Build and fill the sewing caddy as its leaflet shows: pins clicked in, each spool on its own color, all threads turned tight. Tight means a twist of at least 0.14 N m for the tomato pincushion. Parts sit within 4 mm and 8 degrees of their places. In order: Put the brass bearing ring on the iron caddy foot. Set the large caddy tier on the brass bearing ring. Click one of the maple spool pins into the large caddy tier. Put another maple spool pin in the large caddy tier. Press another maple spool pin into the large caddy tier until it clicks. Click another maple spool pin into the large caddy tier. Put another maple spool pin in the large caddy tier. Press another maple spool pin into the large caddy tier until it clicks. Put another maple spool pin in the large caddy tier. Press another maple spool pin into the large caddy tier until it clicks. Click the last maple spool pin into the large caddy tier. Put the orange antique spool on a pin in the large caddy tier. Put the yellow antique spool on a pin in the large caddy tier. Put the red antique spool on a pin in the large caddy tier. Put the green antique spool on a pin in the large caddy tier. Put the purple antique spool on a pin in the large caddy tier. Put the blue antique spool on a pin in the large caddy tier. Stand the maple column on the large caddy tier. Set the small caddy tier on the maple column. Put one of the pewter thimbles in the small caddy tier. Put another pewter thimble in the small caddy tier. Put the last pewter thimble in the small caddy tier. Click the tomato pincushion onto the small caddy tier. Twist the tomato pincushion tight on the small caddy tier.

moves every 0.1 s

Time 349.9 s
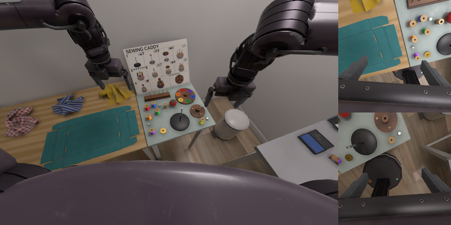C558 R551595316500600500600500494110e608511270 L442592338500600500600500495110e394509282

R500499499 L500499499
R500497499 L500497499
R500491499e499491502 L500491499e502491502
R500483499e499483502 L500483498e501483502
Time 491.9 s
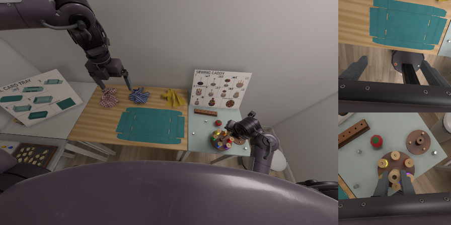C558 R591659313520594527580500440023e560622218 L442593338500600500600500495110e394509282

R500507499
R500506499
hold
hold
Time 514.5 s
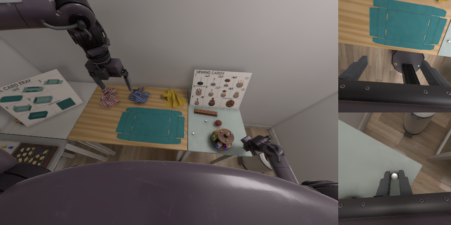C558 R630694301530594516546500411016e595608212 L442592338500600500600500495110e394509282

R470463514500498500500
R467463515500498500500
R465464516500498500500
R465464517500498500500
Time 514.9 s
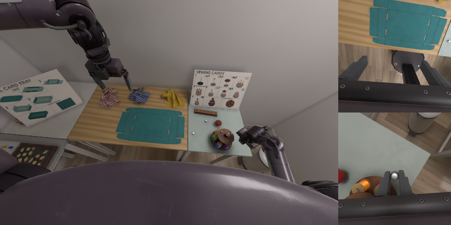C558 R616678308530594517549500413016e587613213 L442593338500600500600500495110e394509282

R466466516500498500500
R469473515
R473481513500499500500
R482493508
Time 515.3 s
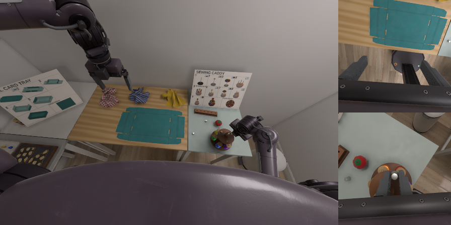C558 R602666315530594518551500414016e576620220 L442593338500600500600500495110e395509282

R491504503
hold
R500502499
hold
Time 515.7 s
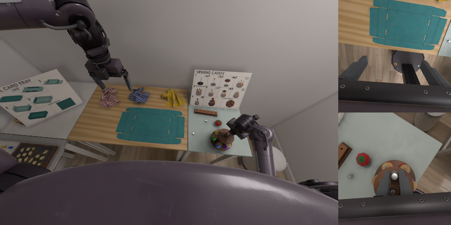C558 R600667316529594518551500414016e577619220 L442592338500600500600500495110e394509282

hold
R500504499
R500509499500499500500
R500512499
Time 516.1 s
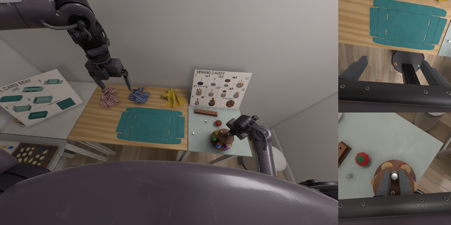C558 R600669316529594518552500414016e580618220 L442593338500600500600500495110e395509282

R501512499500500500515e515495503
R501509499e512496504
R500505499e507497503
hold
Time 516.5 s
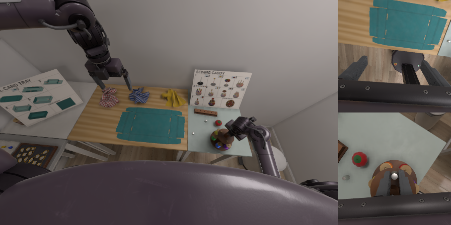C558 R600674316529594518552500414016e585616220 L442592338500600500600500495110e394509282

hold
hold
hold
hold
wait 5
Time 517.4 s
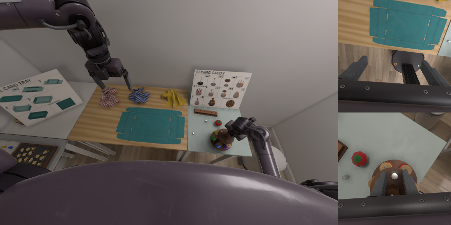C558 R600674316529594518552500414031e585616220 L442592338500600500600500495110e394509282

R500491499
R500483500
R496478504500498500500
R492478509500495500500
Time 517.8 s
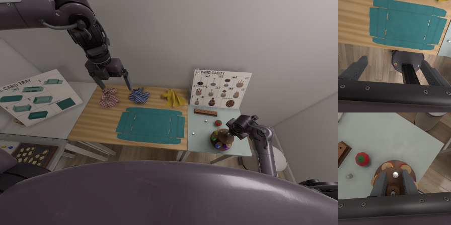C558 R599668317529594518553500415031e578619222 L442592338500600500600500495110e394509282

R485490520500491500500
R479504529500487500500
R478515532500485500500
R478521531500483500500
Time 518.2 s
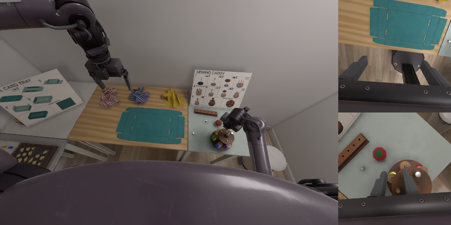C558 R593667326526594522565500424031e581619231 L442592338500600500600500495110e395509282

R479522530500482500500
R478522529501482500500
R477523530501482500500
R477525530500482501500
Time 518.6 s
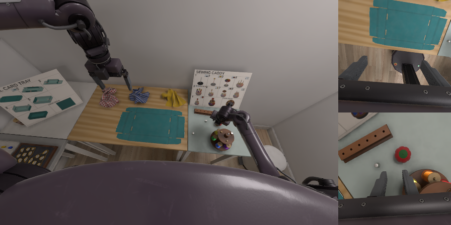C558 R581679342519594529585499447031e590615242 L442592338500600500600500495110e394509282

R478525529500485501500
R481525525501488501500
R488520515501492500500
R494513506
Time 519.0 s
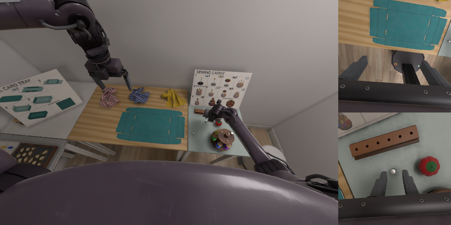C558 R574689353513594531593499464031e589613253 L442592338500600500600500495110e394509281

R497506501
hold
hold
hold
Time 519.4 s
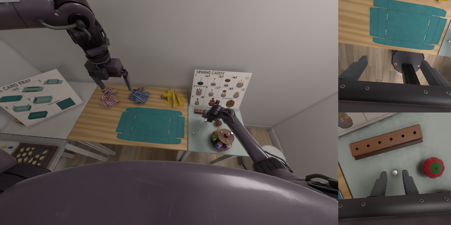C558 R574691353513594532593500464031e589613254 L442592338500600500600500495110e394509282

R500506500
R500513500
R500520499
R500524499500500500469
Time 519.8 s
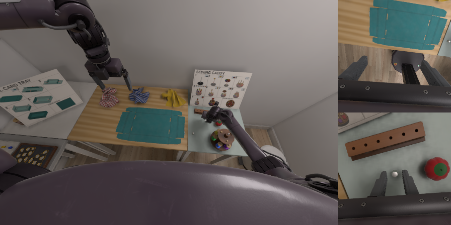C558 R574697354512594532593500464031e587613256 L442592338500600500600500495110e394509282

R500519499
R500509499
hold
R500500498
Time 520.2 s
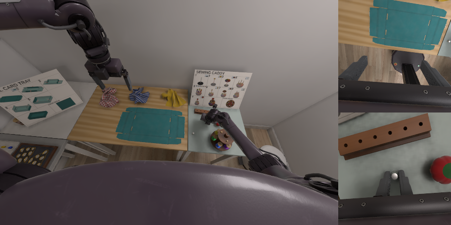C558 R573702354512594532593500464016e586613257 L442592338500600500600500495110e394509282

hold
hold
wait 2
R500495499
R501489498500499500500e505497501
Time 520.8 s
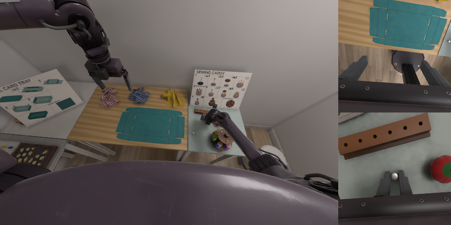C558 R573702353513594532593500464016e586613257 L442592338500600500600500495110e394509282

R503480492500494500500
R505472485500489500500
R506471480500485501500
R507473478500483501500
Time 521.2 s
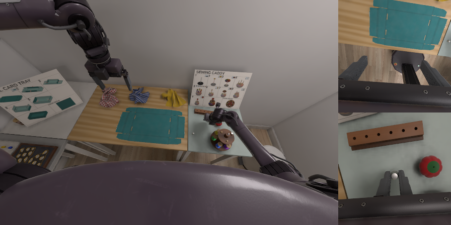C558 R575691348507594533598500478016e594611250 L442592338500600500600500495110e394509282

R507476478500481500500
R506479479500481500500
R506480480500481500500
R506480480500481500500
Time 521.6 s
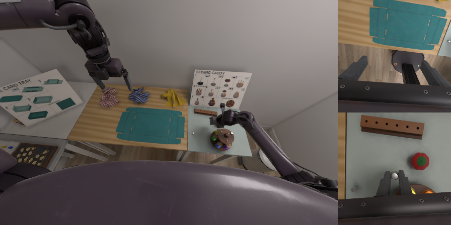C558 R578681339498594534600500507016e604605242 L442592338500600500600500495110e394509282

R506480480500481500500
R506479479500481500500
R507478478500481500500
R507479477499481500500
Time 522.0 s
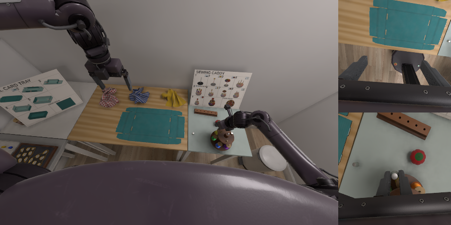C558 R581672330488594533593500536016e613596236 L442592338500600500600500495110e394509282

R508480475499483500500
R507482474500485501500e519471488
R505492479500490501500
R503501488500495500500
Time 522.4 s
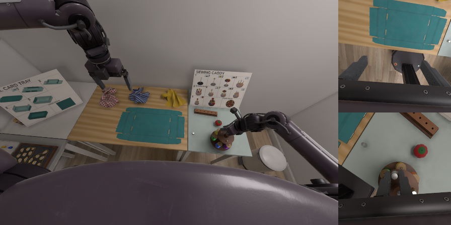C558 R584666320480594528583500556016e620584231 L442592338500600500600500495110e394509282

R501503495
hold
hold
hold
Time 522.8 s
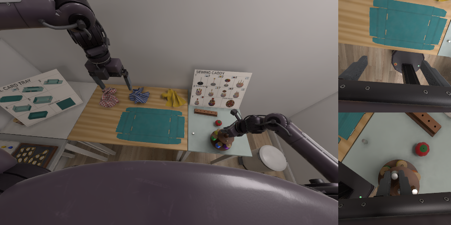C558 R584667319480594528582500557016e621584230 L442592338500600500600500495110e394509282

R499504499
R499510499
R500512499
R500511499500500500515
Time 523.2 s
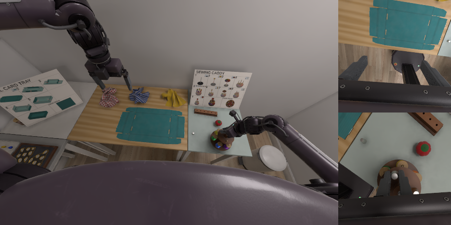C558 R584670319480594528582500557016e620586230 L442592338500600500600500495110e394509282

R499508499
R499505499
hold
hold
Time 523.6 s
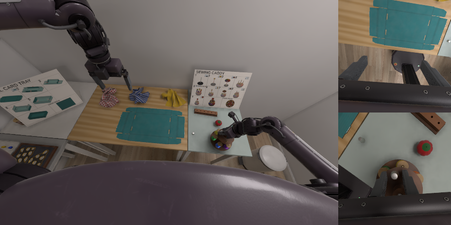C558 R584673319480594528582500557031e619587230 L442592338500600500600500495110e394509282

hold
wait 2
R500492499
R499485500
R494485506500502500500
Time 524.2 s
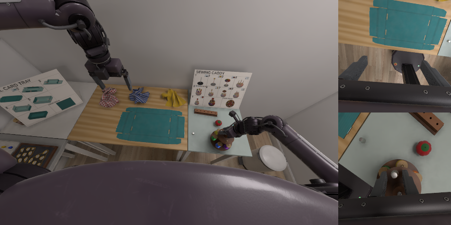C558 R584671319480594528582500557031e620586230 L442592338500600500600500495110e394509282

R489490514500504500500
R479502519500507500500
R468514520500510500500
R459520513500513500500
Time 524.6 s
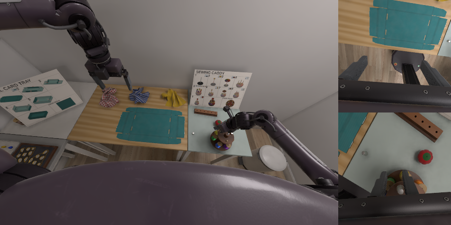C558 R575671327483594530588501548031e614595237 L442592338500600500600500495110e394509282

R455522504501514499500
R453523498501515499500
R454523496500515500500
R459523497500512500500
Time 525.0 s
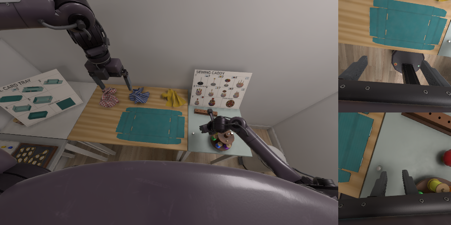C558 R555682328491594533596500527031e602607238 L442592338500600500600500495110e394509282

R465523498501509500500
R478519498501506500500
R490514498
R497507498
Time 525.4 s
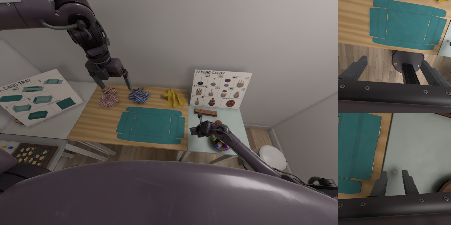C558 R545690327494594534598500518031e596612239 L442592338500600500600500495110e395509282

hold
hold
hold
R500506500
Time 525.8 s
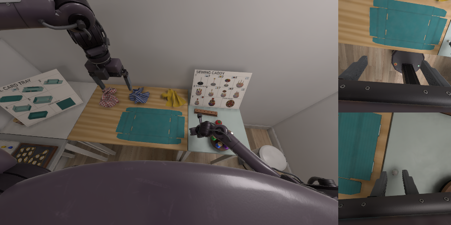C558 R544691327494594534598500518031e595612239 L442592338500600500600500495110e394509282

R500513500
R500521499
R500525499500500500469
R500518499
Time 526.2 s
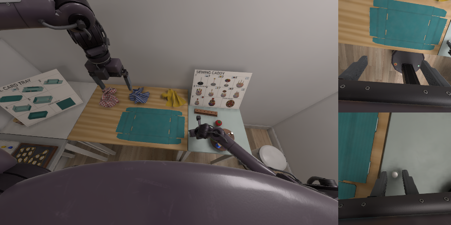C558 R544700327494594534598500518031e594613241 L442592338500600500600500495110e394509282

R500509499
hold
hold
R500500499
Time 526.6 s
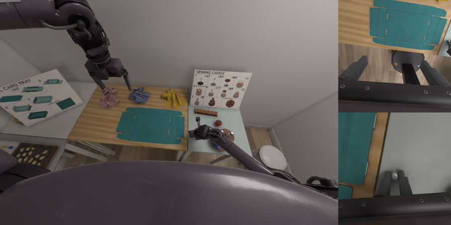C558 R544702327494594534598500518015e593613241 L442592338500600500600500495110e394509282

hold
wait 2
R500495499
R500489499
R503478498500502500500
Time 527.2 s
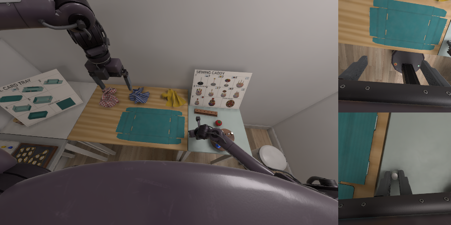C558 R544700327494594534598500518015e593613241 L442592338500600500600500495110e394509282

R507467496500504500500
R515462492500506500500e511493488
R524462487500509500500e513491484
R533467483500511500500
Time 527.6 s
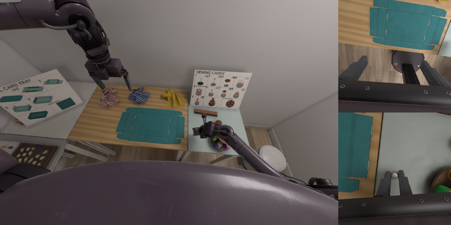C558 R551685324497594534600500509015e599610234 L442593338500600500600500495110e394509282

R539472480500511500500
R542476478500512500500
R543478478499512500500
R543479478499512500500
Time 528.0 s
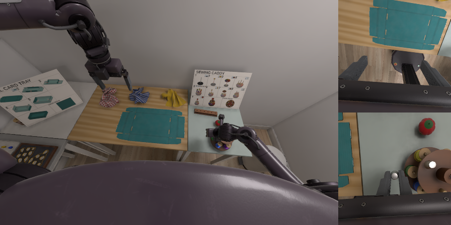C558 R568673315503594534600500491015e606603223 L442593338500600500600500495110e394509282

R543480478500511500500e517477479
R540483479500509500500e518474481
R535487481500507500500
R524496486500505500500
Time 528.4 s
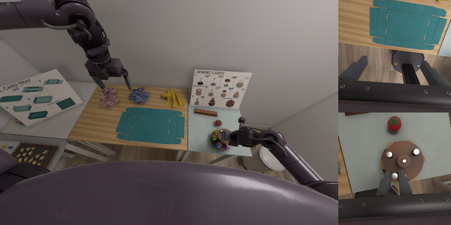C558 R586666306507594533597501477015e613591213 L442592338500600500600500495110e394509282

R513503492
R506502497
R502500499500500499500
hold
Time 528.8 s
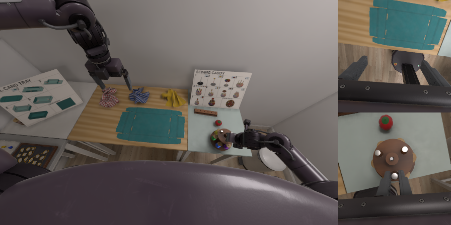C558 R590666304508594533597500475015e613589210 L442592338500600500600500495110e394509282

R499500499
hold
hold
R499505498
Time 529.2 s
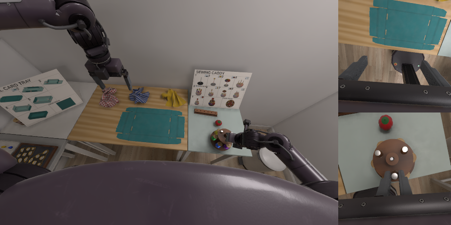C558 R590667304509594533597500475015e613589210 L442592338500600500600500495110e394509282

R499511498
R499512498
R499511499500500500516
R499509499
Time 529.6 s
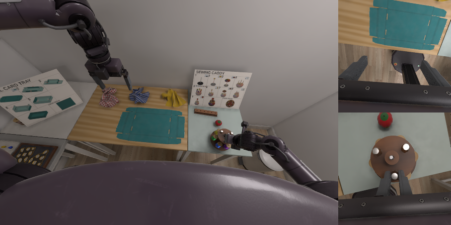C558 R589672304509594533597500475015e612590210 L442592338500600500600500495110e394509282

R499505499
hold
R500500499
hold
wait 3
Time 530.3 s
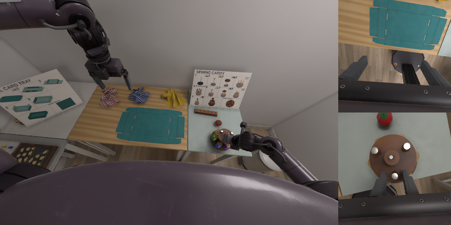C558 R589673304509594533597500475031e612591210 L442592338500600500600500495110e394509282

R500492499
R500485500500499500535
R501484510500497500500
R502486523500493500500
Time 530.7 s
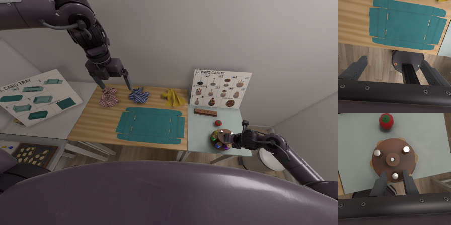C558 R590669306508594533597500477031e613591212 L442592338500600500600500495110e394509283

R504491534500488500500
R505496540500484500500
R505499539500483500500
R505500536499483500500
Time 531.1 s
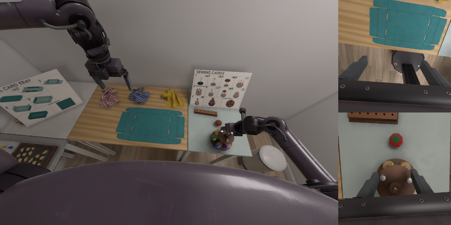C558 R592667323500594534600500499066e613595226 L442592338500600500600500495110e394509282

R504502532496483500500
R503504530493484499500
R503507529491485498500
R503511528490486497500
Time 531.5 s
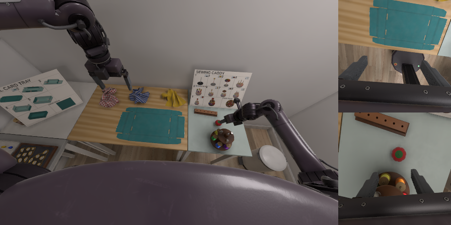C558 R594669337494597523597500524066e610598247 L442592338500600500600500495110e394509282

R502518525489487496500
R502525520489488496500
R501531512490492496500
R501534505491497495500
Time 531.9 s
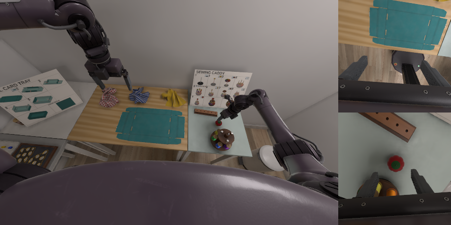C559 R595681346496600506591501540066e600597268 L442592338500600500600500495110e394509281

R501527500494499496500
R501516499498500498500
R501507498
hold
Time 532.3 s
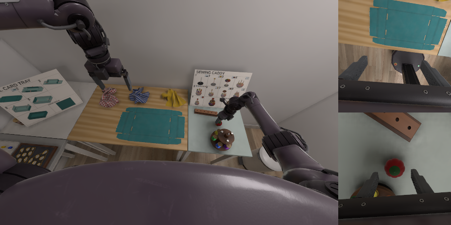C558 R595689346500600500591500541066e595597274 L442592338500600500600500495110e394509281

hold
hold
R499504499
R499510499
